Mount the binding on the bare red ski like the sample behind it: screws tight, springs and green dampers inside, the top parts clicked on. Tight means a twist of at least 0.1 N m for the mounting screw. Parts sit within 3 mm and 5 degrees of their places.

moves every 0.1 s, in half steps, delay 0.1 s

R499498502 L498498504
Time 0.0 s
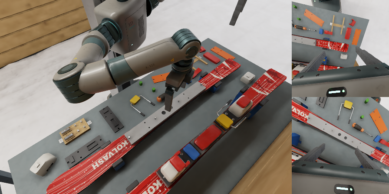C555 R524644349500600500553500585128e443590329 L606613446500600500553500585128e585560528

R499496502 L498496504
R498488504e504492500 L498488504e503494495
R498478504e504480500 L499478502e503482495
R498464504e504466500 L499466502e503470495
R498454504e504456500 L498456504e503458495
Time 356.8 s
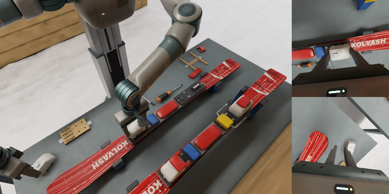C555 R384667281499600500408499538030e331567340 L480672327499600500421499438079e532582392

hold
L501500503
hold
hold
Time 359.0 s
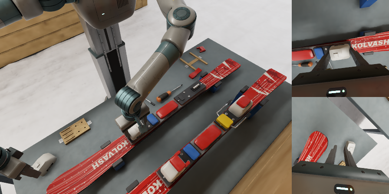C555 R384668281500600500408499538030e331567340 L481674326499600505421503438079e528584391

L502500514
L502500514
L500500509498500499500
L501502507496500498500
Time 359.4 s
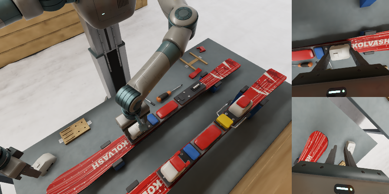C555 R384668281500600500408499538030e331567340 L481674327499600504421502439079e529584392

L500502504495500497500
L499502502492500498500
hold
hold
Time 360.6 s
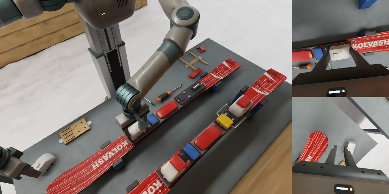C555 R384668281500600500408499538030e331567340 L481675326500600500421500438079e531585392

hold
L501508503
L501516503
L501522503e482512495
L501530503
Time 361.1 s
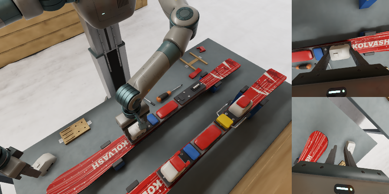C555 R384667282500600500408500538030e331567340 L481676326500600500421500438079e530585392

L501534503
L501538503
hold
hold
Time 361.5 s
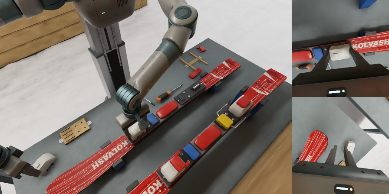C555 R384667282500600500408500538030e332567339 L481676326500600500421500439079e529585392

L502526501
L502516501
L502506501
L501498503
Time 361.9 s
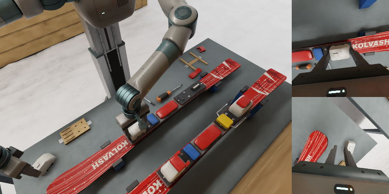C555 R384668282500600500408499538030e332567339 L481676326500600500421500439079e530585392

L501494503
L501492503
hold
hold
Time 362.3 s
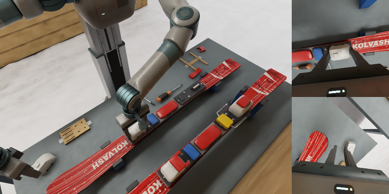C555 R384668281499600500408499538030e331567340 L481676326500600500421500439079e531585392

hold
hold
L502492501500500500511
hold
L501494503
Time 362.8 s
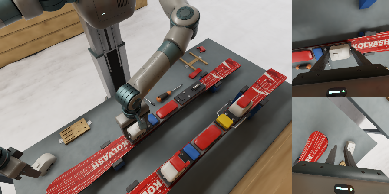C555 R384667281500600500408499538030e331567340 L481675326500600500421500438090e531584392

hold
L500498504
L500482504
L500464504
L500448504
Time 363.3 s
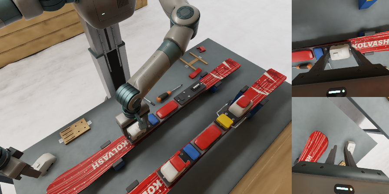C555 R384668281500600500408499538030e331567340 L481673326500600500421500439090e531583392

L504444509500496500500
L522452536500476500500e539466506
L546464568500450500500
L570478605500426500500
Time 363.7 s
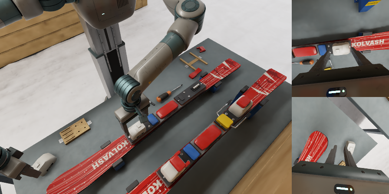C555 R384668281500600500408499538030e331567340 L482666329500600500425500433090e534579392

L586488628500410500500
L593498641500402500500e633494578
L594504646502398501500e629500587
L594506646502398501500e622504595
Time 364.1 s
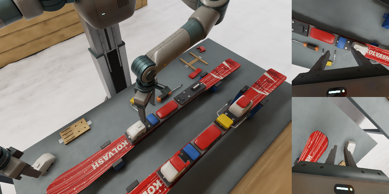C555 R384667281500600500408499538030e331566340 L498664351501600499474499404090e561575406

L594508646502398501500e618508604
L594510646502398501500
L594512646502398501500
L596514647502396501500
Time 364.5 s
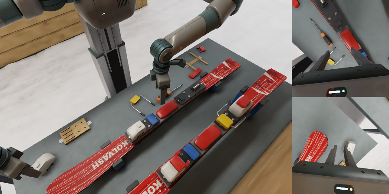C555 R384668281500600500408499538030e331567340 L512665371500600499524499403090e576576419

L596514647502396501500
L594516646502398501500
L593516645502398501500e573518658
L594516643503398499500
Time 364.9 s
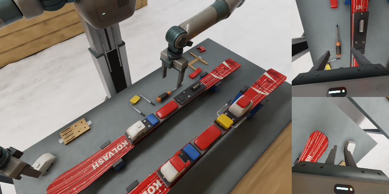C555 R384667281500600500408499538030e331567340 L530668398500600499579499438090e595581449

L595516644503398499500
L594518643502398501500
L595518644500398500500
L594518643500398500500
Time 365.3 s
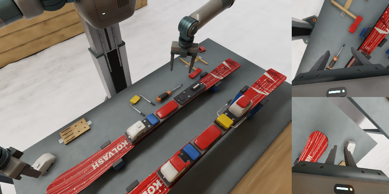C555 R384668281500600500408500538030e331567340 L544671418500600500599500485090e602583472

L594520643500398500500e500488701
L594520643500400500500e486474697
L594522643501400498500e475466689
L594522643500400500500e460460681
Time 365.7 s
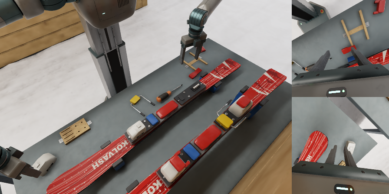C555 R384667281500600500408499538030e331567340 L559674441500600499591500542090e603582506

L594524643500398500500
L595526642500398500500
L595528642500398500500
L593528641501400498500
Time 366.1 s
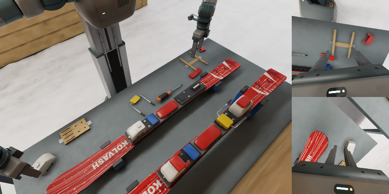C555 R384667282500600500408500538030e331567340 L575679465500600499552501585090e596575536

L592530638501400498500
L586534631500406500500
L578536620500414500500
L562538594500428500500
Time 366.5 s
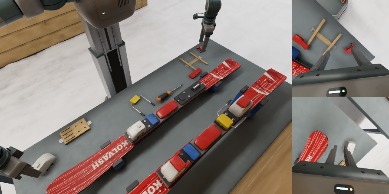C555 R384667282499600500408499538030e331567339 L590684487500600500498500600090e586567554

L545536567501446498500
L525530539501466498500
L512520520
L503512508
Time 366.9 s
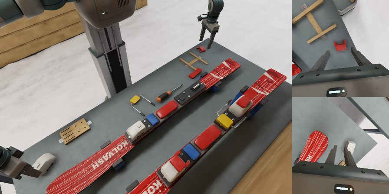C555 R384667282499600500408499538030e332567339 L597690498500600500468500595090e583565558

L499506502
L499504502
hold
hold
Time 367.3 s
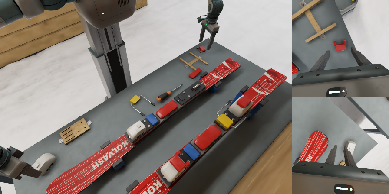C555 R384667282499600500408499538030e332567339 L598691498500600500467500594090e584565558

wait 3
L497500501
L496500498
hold
hold
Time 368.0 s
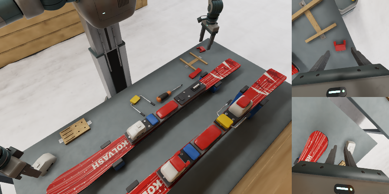C555 R384667282499600500408499538030e332567339 L597692497501600500467500595090e584565557

L499498502
hold
hold
L499498502500500500474
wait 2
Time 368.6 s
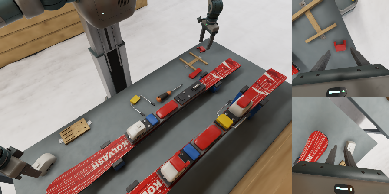C555 R384667282499600500408499538030e332567339 L597692497500600500467500595064e584565557

hold
L497506501
L493516501500502500500
L492530503
L495542502
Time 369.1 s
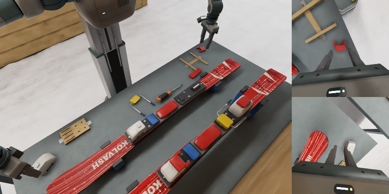C555 R384667282499600500408499538030e332567339 L597693497500600500468500595064e585566556

L497542501
L499530502
L498516504
L499506502
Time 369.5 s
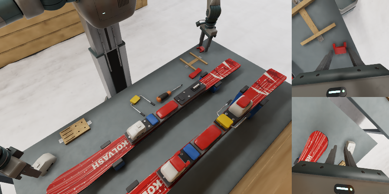C555 R384667281499600500408499538030e332567339 L596699497500600500468500595064e586569554

hold
hold
L499500502
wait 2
L499498502497500501460
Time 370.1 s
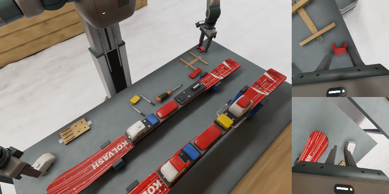C555 R384667281499600500408499538030e331567339 L596700498500600500468500595064e587569553

L499498502497500501460
L499498502500500500460
L499500502500500500490
L499494502500500500490
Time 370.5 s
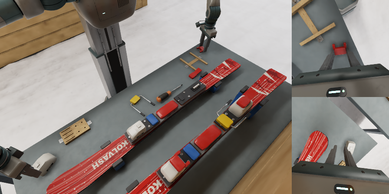C555 R384667282499600500408499538030e331567339 L596700498500600500468500595048e586569553

L499488502500500500490
L489472486500508500500
L471456461500524500500
L447446427500540500500
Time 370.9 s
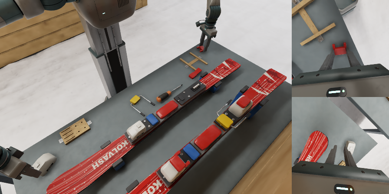C555 R384667282499600500408499538030e331567339 L596698497500600500470500595048e586568554

L430444398500554500500
L418448378500560500500
L414452369500564500500e548536414
L408458367500564500500
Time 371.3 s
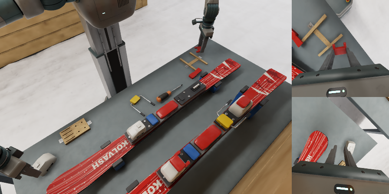C555 R384667282499600500408499538030e332567339 L586690483500600500495500600048e589570550

L409460365500566500500
L407462364500566500500
L406464366500566500500
L406464366499564502500
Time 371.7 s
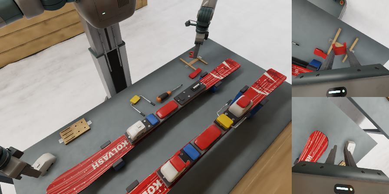C555 R384667281499600500408499538030e331567339 L570682457501600500536500593048e599580525

L406466366499564502500e533532324
L407466364499564502500
L409468365498566499500
L407470364498564499500
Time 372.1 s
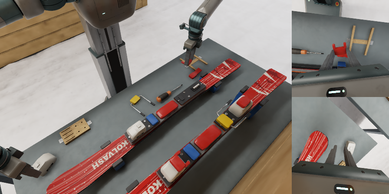C555 R384667281499600500408499538030e331567340 L554677434500600500568500574048e603585495

L406470366498564499500e482506305
L406470366499564502500e469494308
L408470367499566502500
L409472365499564502500
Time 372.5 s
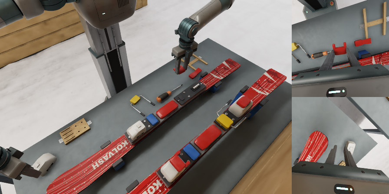C555 R384668281499600500408499538030e331567340 L539672412500600500590500544048e599585463

L407474364498564499500
L407474364498564499500
L406474366498566499500e416478346
L406474366497564501500e412474359
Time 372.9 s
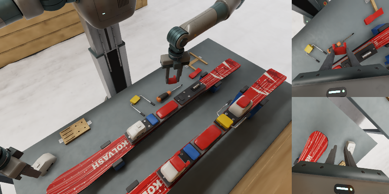C555 R384668281499600500408499538030e331567340 L524668389500600500600500508048e588583436

L406474366497564501500
L406476366497564501500
L407476364497566501500
L407478364497566501500
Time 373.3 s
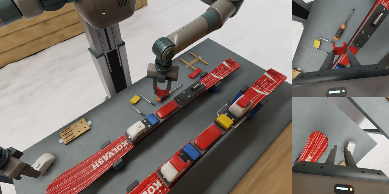C555 R384668281499600500408499538030e331567340 L508665366500600500596500471048e571579415

L407480364498564499500
L411484370498562499500
L416486377498558499500e369490418
L430492395497550501500
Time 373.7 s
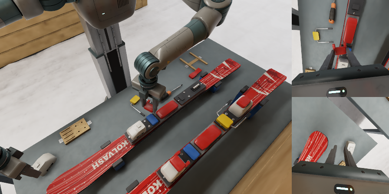C555 R384668281499600500408499538030e331567340 L494662346500600501581500442048e556578403

L446500417497540501500
L465508444496528500500
L483510471
L496510491
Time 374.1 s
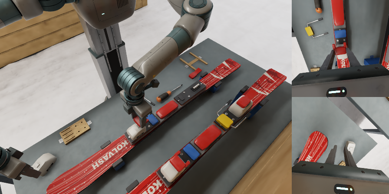C555 R384668281500600500408499538030e331567340 L484662330500600501564501423048e539578394

L500506500
L501504503
L501502503500500500500
hold
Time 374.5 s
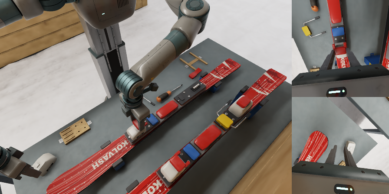C555 R384667281499600500408499538030e331567340 L483663329500600499562499421048e537579393

hold
L500498504
hold
hold
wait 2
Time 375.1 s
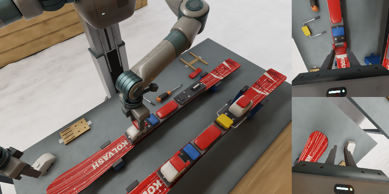C555 R384668281500600500408499538030e331567340 L483664329500600499562500421048e537579393

hold
L500496504
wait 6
L503500504
L504502502
L505506503502500501500
L504510502
L501510503
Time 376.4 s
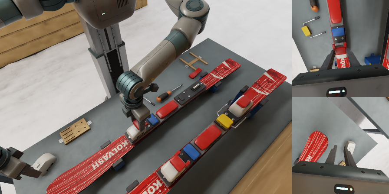C555 R384668281500600500408499538030e331567340 L484664329500600500562500421048e537580394

L501510503
L500508504
L500506504
hold
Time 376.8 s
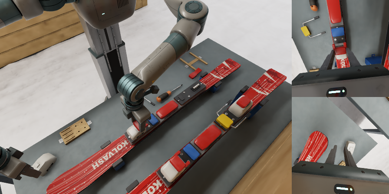C555 R384668281500600500408499538030e331567340 L484666329500600500562500421048e537581394

hold
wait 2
L500506504
L500514504
L500522504
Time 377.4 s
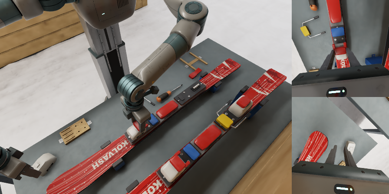C555 R384668281500600500408499538030e331566340 L484667328500600500562500421048e537581394

L500530504
L502534505
L502536505
hold
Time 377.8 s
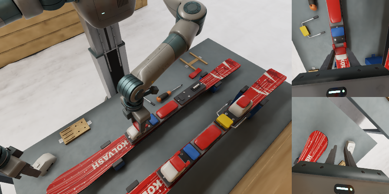C555 R384667282500600500408500538030e331566340 L484667328500600500562500421048e536582394

hold
L502526505
L502516505
L502506505
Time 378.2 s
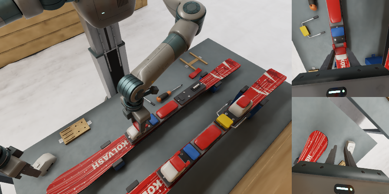C555 R384667282500600500408500538030e332567339 L484667328500600500562500421048e536582393

L502498505
L502494505
L502492505
hold
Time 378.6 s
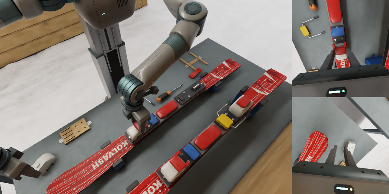C555 R384668281499600500408499538030e331567340 L484667328500600500562500421048e537582394

hold
R500496504498500499540 L502492505500500500512
hold
hold
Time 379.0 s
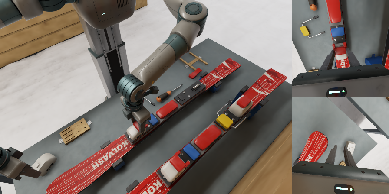C555 R384668281500600500408500538041e331567340 L484667328500600500562500421053e537582394

R500498504500500500500
R494504513 L499490502e490488493
R478510529500502500500 L499476502e491482491
R460522554500504500500 L512460515
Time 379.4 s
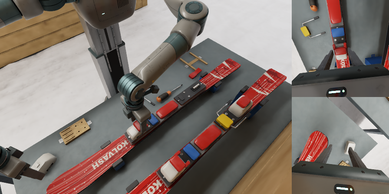C555 R383668282500600500408500538070e330566341 L484666329500600500562500421060e537580393

R443536572500506500500 L533452541500496500500
R442546576500508500500 L562452572500492500500
R455550563 L588460596500490500500
R473544540500504500500 L607470612500488500500e629478574
